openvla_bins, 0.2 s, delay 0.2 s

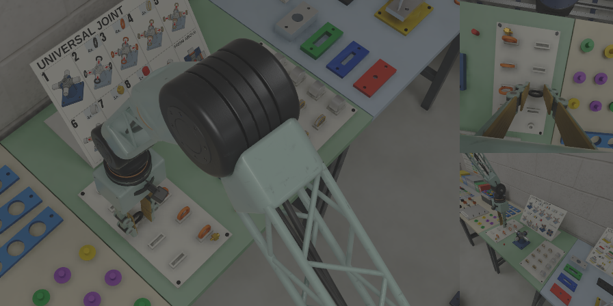R -201 147 1438, -4 52 86, -68 62 -40, 40. Base. Camera 1359, 3 -51 -86

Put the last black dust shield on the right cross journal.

148 99 118 128 113 105 44 128 128 128
